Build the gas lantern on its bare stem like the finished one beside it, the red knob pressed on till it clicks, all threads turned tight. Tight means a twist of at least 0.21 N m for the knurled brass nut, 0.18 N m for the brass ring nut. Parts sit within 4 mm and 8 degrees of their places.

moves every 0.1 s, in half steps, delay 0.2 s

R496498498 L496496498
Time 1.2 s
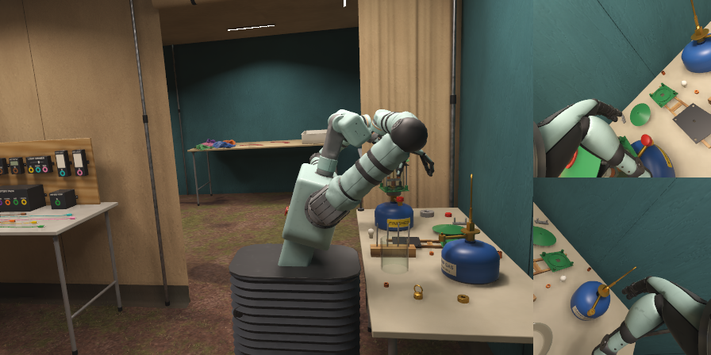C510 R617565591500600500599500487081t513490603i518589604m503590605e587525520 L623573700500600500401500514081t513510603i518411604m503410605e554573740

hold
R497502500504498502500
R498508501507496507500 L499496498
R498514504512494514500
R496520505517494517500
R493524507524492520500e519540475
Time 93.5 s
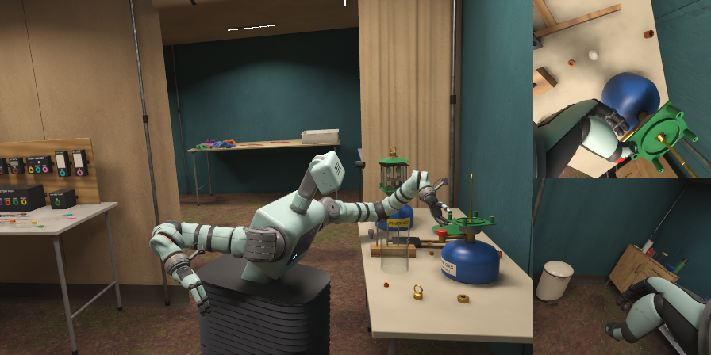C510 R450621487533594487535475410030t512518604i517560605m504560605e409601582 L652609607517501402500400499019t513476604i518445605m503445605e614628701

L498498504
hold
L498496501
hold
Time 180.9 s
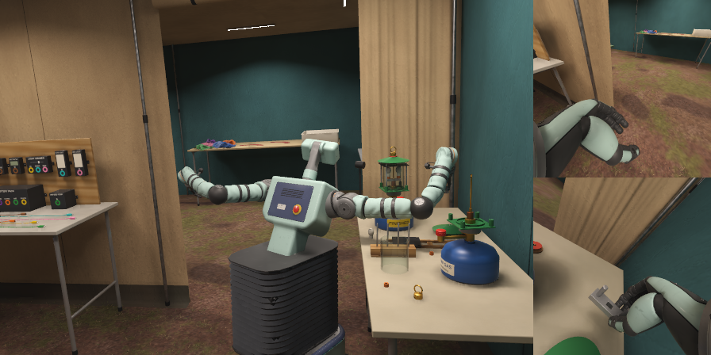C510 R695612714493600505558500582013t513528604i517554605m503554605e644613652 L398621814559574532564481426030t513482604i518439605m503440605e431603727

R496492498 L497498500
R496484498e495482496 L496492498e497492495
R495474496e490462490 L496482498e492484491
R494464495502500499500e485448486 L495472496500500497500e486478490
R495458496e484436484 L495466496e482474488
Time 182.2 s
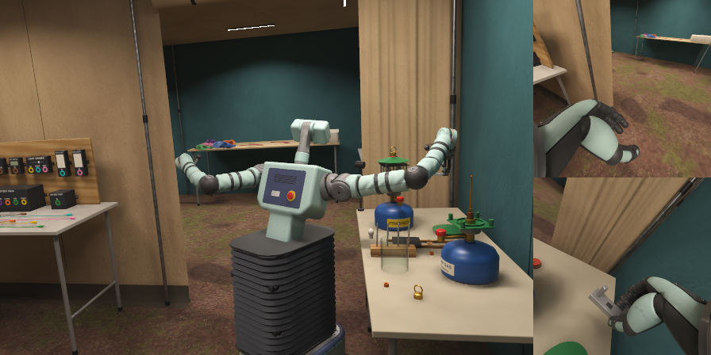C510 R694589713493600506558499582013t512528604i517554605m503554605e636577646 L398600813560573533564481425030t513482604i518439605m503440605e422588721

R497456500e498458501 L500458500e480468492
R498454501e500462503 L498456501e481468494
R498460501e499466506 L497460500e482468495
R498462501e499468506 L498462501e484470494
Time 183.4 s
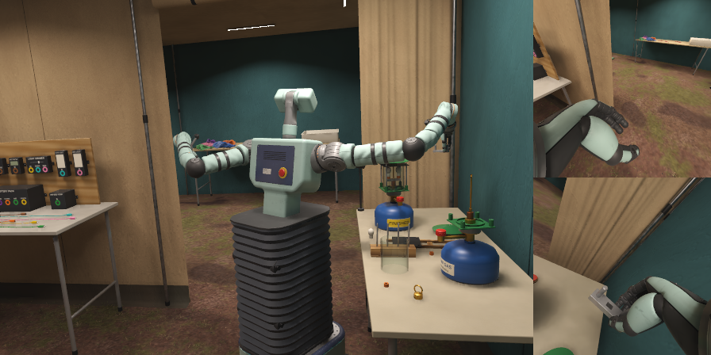C510 R694563714493600506557499582013t512528604i517554605m503554605e635551649 L398573813560573532564481426030t513482604i518439605m503440605e410566718

R498460501497500500500e497460507 L498460501e484468499
R498460501e496458508 L498458501e486466500
R498464501e495460503 L498462501e487470499
R500472500e495466503 L500470500e490476500
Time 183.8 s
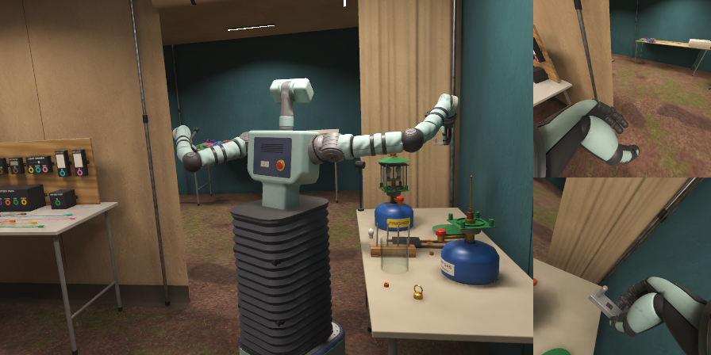C510 R694554714493600505557500582013t512528604i517554605m503554605e634542650 L398564813560573532564480426030t513482604i518439605m503440605e407559717

R500482500e498476501 L500480500500500503500
Re500490500 L501490502
R501496502
hold
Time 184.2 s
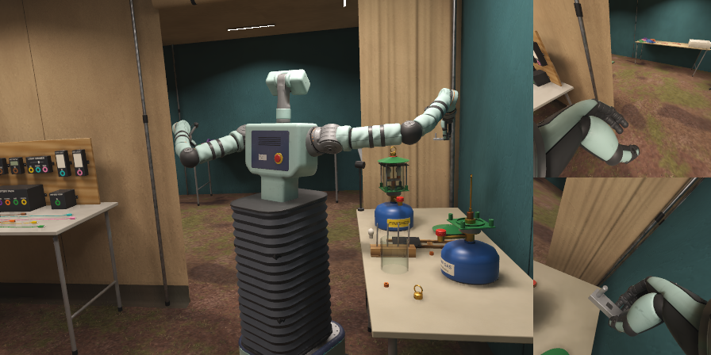C510 R694551714493600505557500582013t512528604i517554605m503554605e633537651 L398560813559574532564481426030t513482604i518439605m503440605e405555717

R498494501
hold
hold
L497496500 B500500495
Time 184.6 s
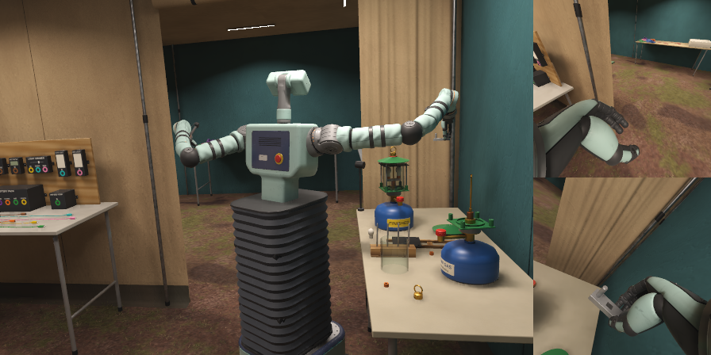C510 R695551714494600505557500582013t512528604i517554605m503554605e633537651 L398560814559574532564481426030t513482604i518439605m503440605e405555717

B501501483
B503503469
B504504456
B505505444
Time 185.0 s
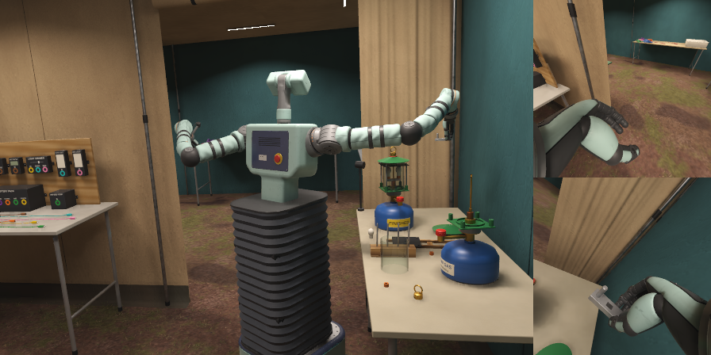C510 R695551705494600506562499579013t512528604i517554605m503554605e631537645 L404560819561574529560481422030t513482604i518439605m503440605e406555723

B505506436
R498496501501500502500 B506506431
B506506430
B506506432
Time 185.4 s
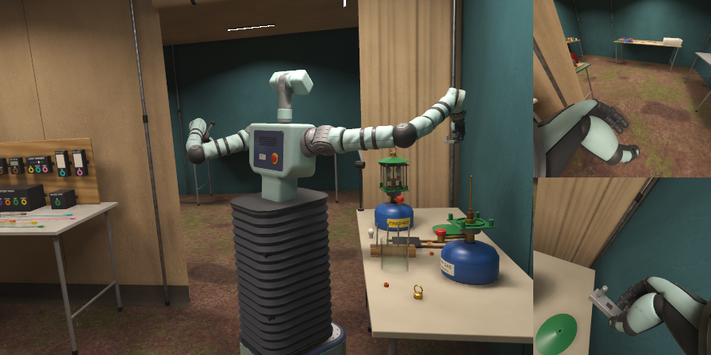C510 R691551674495600507575500566013t512528604i517554605m503554605e617537627 L428560841565574517544481412030t513482604i518439605m503440605e411555746

B506505437
B505504445
B503504456
B502503470
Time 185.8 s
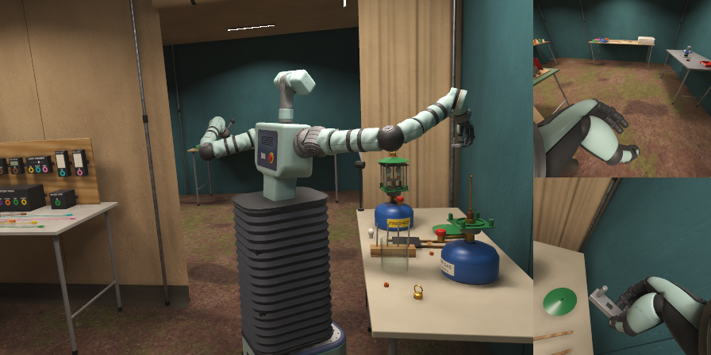C510 R682551642496600508587500550013t512528604i517554605m503554605e600537611 L456560858567574504527481406030t513482604i518439605m503440605e421555767

B501501485
B502500492
R499496498498500501500 B504501485
B507502470
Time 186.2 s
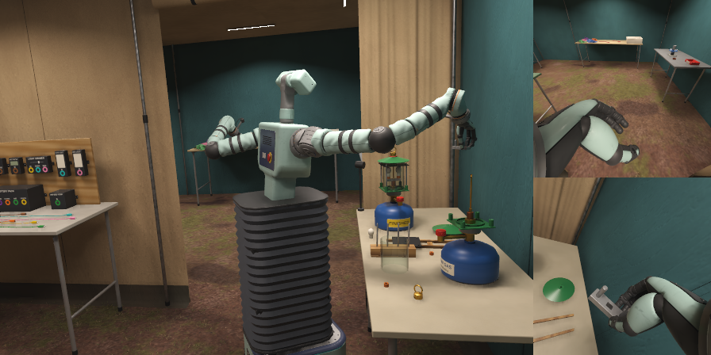C510 R678551632496600508590499544013t512528604i517554605m503554605e594537606 L465560862567574500521481404030t513482604i518439605m503440605e426555774

B511503457
B514503446
B516503437
B517504431
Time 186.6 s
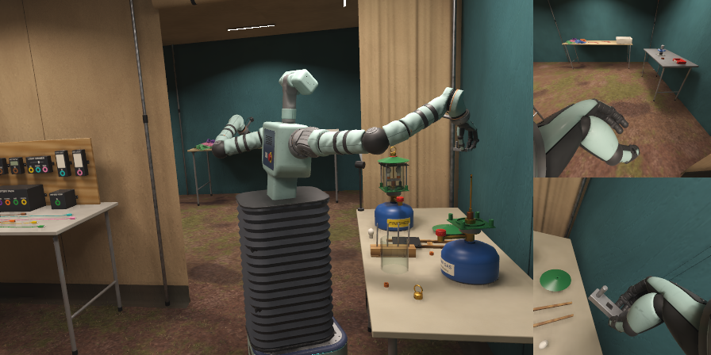C510 R670551614497600508595500533013t512528604i517554605m503554605e585537599 L488560868567574491508481402030t513482604i518439605m503440605e438555786

B517504429
B517503432
B516503438
B513503447
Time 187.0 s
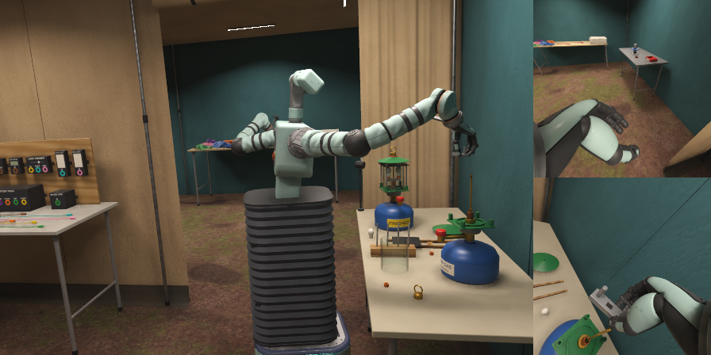C510 R653551586499600509599500512013t512528604i517554605m503554605e565537589 L529560873563574477487481403030t513482604i518439605m503440605e462555803

B510503458
B507502471
B503501485
hold
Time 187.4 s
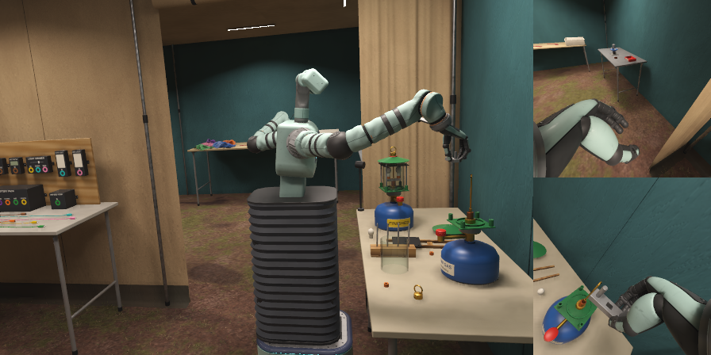C510 R639551570500600509600500498013t512528604i517554605m503554605e553537585 L555560871560574469475481405030t513482604i518439605m503440605e479555811

hold
hold
hold
hold
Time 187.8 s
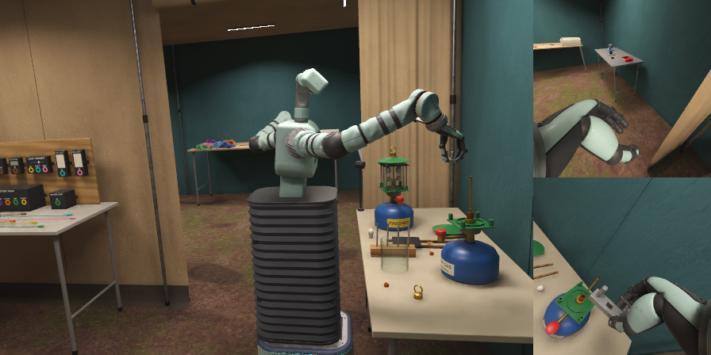C510 R637551569500600509600500498013t512528604i517554605m503554605e552537585 L556560871560574469474481405030t513482604i518439605m503440605e480555812

R517500510
R533504519
R549506529502498499500
R564506533
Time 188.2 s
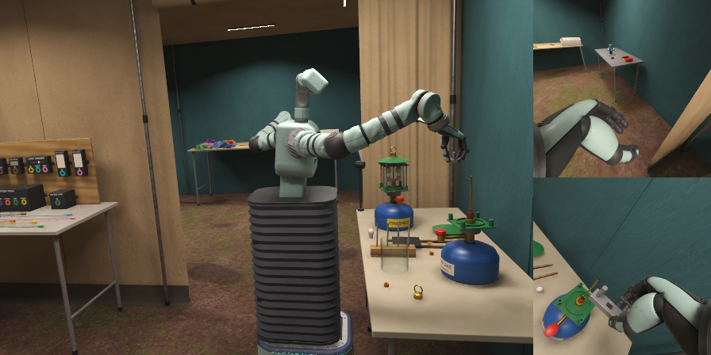C510 R641552571500600509600500498013t512528604i517554605m503554605e555537586 L556560871560574469474481405030t513482604i518439605m503440605e480555812

R574516536502498499500
R573526539
R558534530500498497500
R535536519
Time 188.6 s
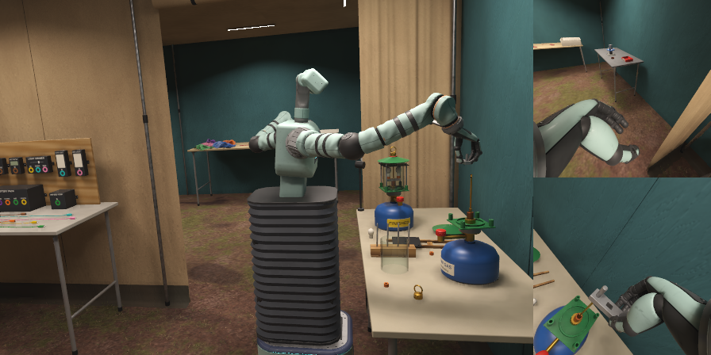C510 R657556579500599511600500500013t512528604i517554605m503554605e569539593 L556560871560574469474481405030t513482604i518439605m503440605e480555812

R516530509
R504518502
R498506501
R498500501
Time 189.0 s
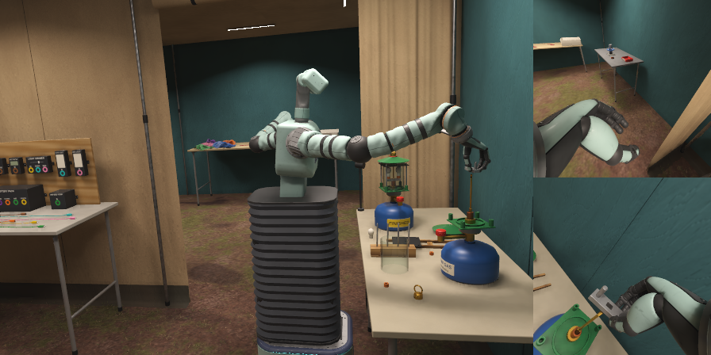C510 R662563582501599511600499500013t512528604i517554605m503554605e573543595 L556560871560574469474481405030t513482604i518439605m503440605e480555812

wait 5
R497496500
hold
R497496500
hold
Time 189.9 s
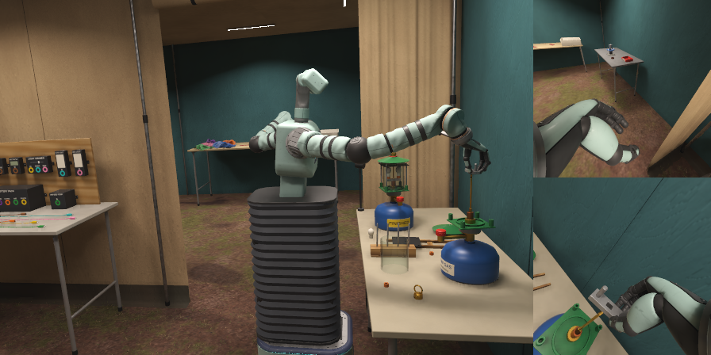C510 R662564582501599511600499500013t512528604i517554605m503554605e573543595 L556560871560574469474481405030t513482604i518439605m503440605e480555812

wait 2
R498500501
R497504500
R497504500
R498504501
R498504501
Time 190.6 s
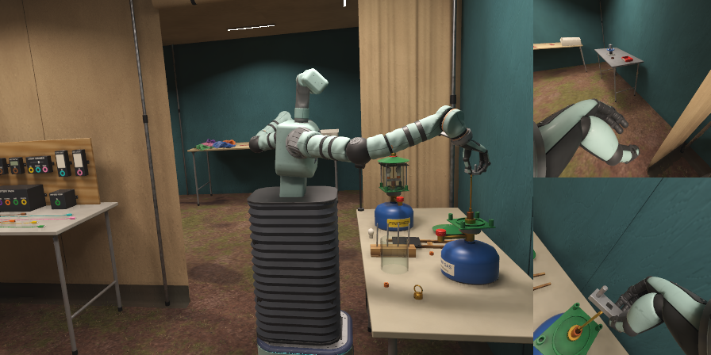C510 R662565581501599511600499500013t512528604i517554605m503554605e572544595 L556560871560574469474481405030t513482604i518439605m503440605e480555812

R498504501
R498504501
R498504501
hold
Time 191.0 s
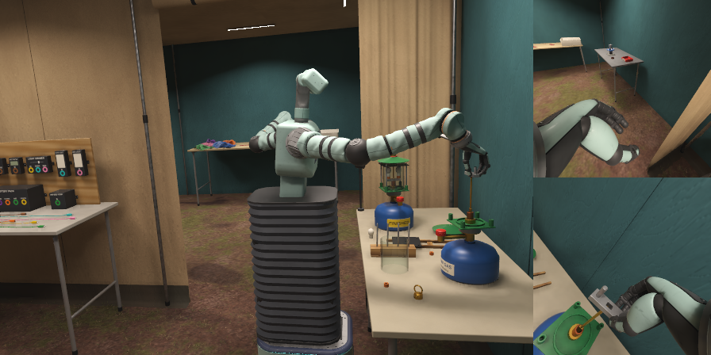C510 R662567582501599511600499500013t512528604i517554605m503554605e572545594 L556560871560574469474481405030t513482604i518439605m503440605e480555812

hold
hold
R498510501503500500500
R498526501
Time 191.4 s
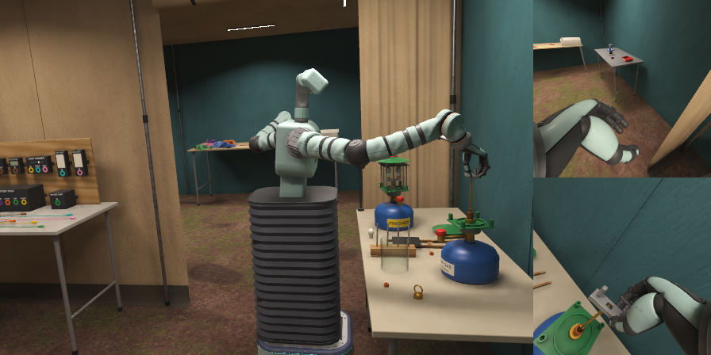C510 R662567582501599511600499500013t512528604i517554605m503554605e572545594 L556560871560574469474481405030t513482604i518439605m503440605e480555812

R498540501
R498550501
R498560501
R497564500
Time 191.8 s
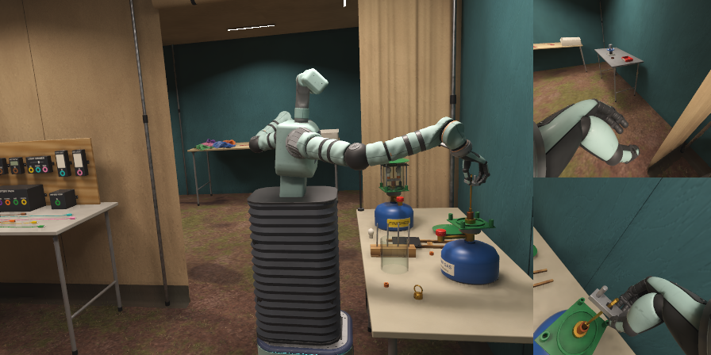C510 R662576582500599512600499500013t512528604i517554605m503554605e570550594 L556560871560574469474481405030t513482604i518439605m503440605e480555812

R498556501
R498546501
R498530501
R498516501
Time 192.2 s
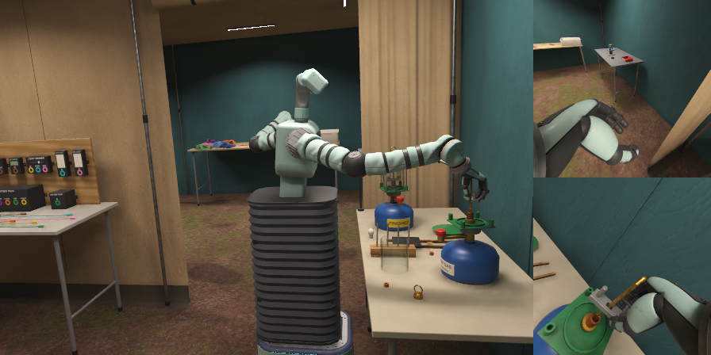C510 R662590582500599512600500500013t512528604i517554605m503554605e569556595 L556560871560574469474481405030t513482604i518439605m503440605e480555812

R498506501
R498500501
hold
hold
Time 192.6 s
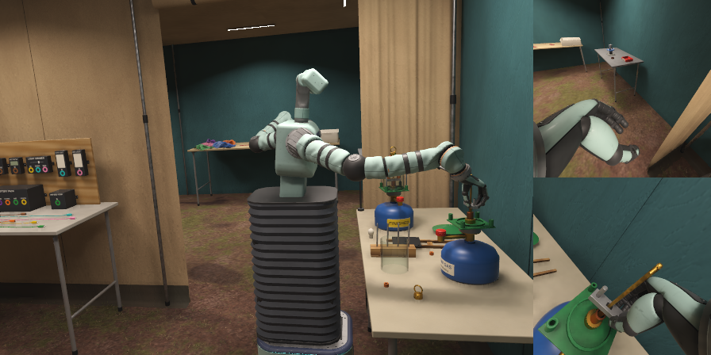C510 R662593582501599512600499500013t512528605i517554605m503554605e569558595 L556560871560574469474481405030t513482604i518439605m503440605e480555812

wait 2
R500498500
R500502500
R498504501
R497504500
R497504500
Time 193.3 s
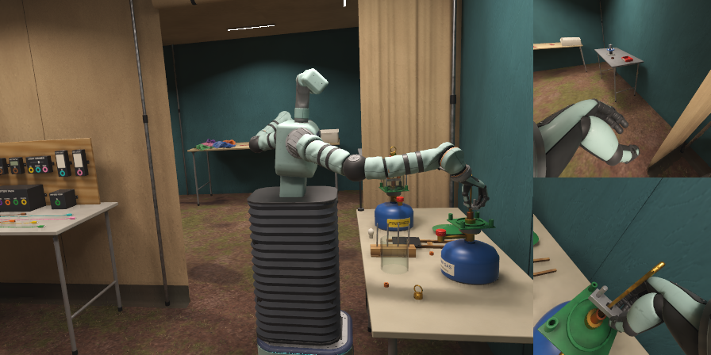C510 R662594582501599512600499500013t512528605i517554605m503554605e569558595 L556560871560574469474481405030t513482604i518439605m503440605e480555812

R500504500
R500504500
R498506501
R498506501
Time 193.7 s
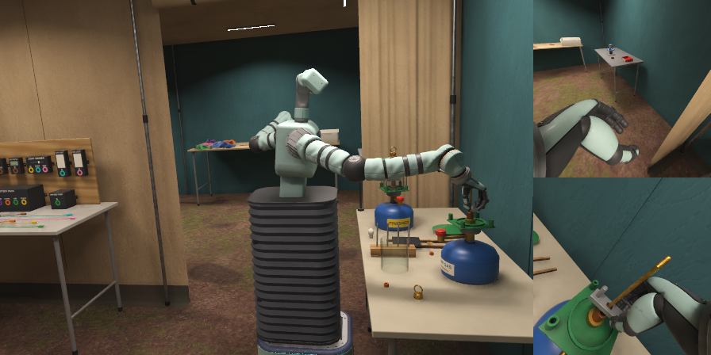C510 R662595582501599512600499500013t512528605i517554605m503554605e569559596 L556560871560574469474481405030t513482604i518439605m503440605e480555812

R498504501
R498502501
R500500500
hold
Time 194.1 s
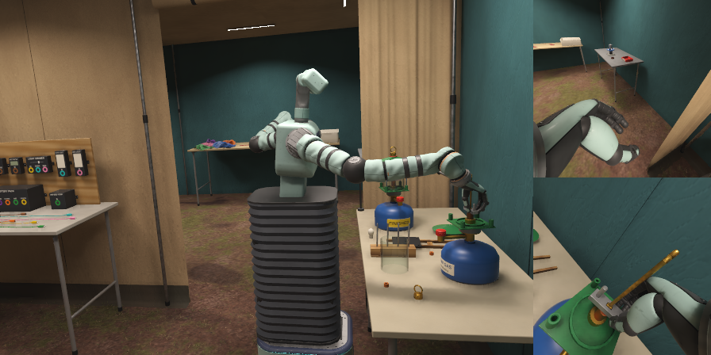C510 R662597582501599512600499500013t512528605i517554605m503554605e569560596 L556560871560574469474481405030t513482604i518439605m503440605e480555812

R498498501
hold
hold
hold
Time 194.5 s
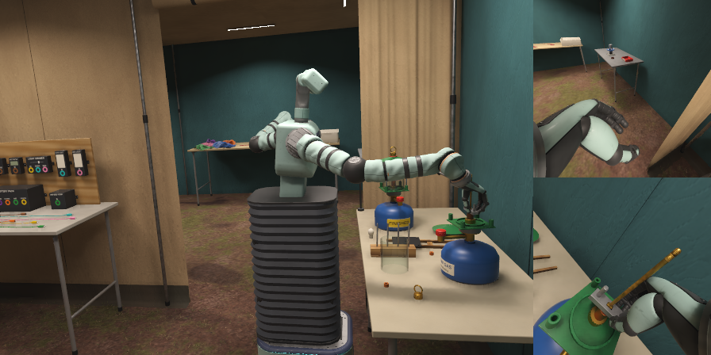C510 R662597582501599512600499500013t512528604i517554605m503554605e569560596 L556560871560574469474481405030t513482604i518439605m503440605e480555812

hold
hold
R500498500
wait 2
Rt500509497i501494498m500496498
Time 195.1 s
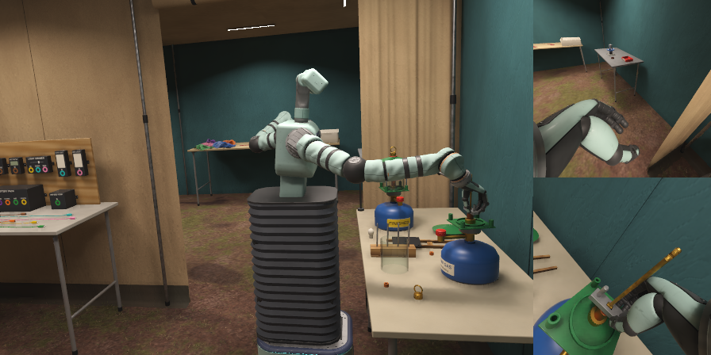C510 R662597582501599512600499500013t512528605i517554605m503554605e569560596 L556560871560574469474481405030t513482604i518439605m503440605e480555812

Rt500503499i500498499m500499499
R498496501t500499500i500501500m500501500
R498492501t500499500i499502500
R497474500t500499500i500502500m500502500
R494454495500498497500t500498500i500502500m500503500
